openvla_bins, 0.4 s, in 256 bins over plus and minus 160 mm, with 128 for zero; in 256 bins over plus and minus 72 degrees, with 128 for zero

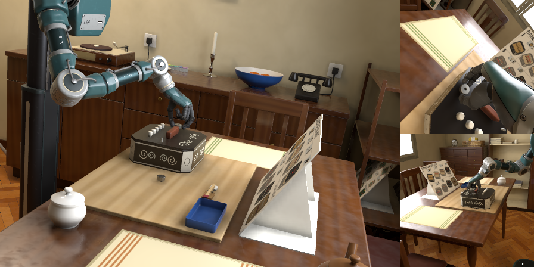R -78 -34 1653, -13 95 28, 99 14 0, 27, tips 15 26 125, 24 68 126, 6 67 126, -10 40 66, -21 39 60. Base. Camera 1321, 13 -95 -28

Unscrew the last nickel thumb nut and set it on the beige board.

126 129 128 120 188 145 13 128 130 127 128 125 128 128 124 128 128 128 128 128 128 128 128 128 128
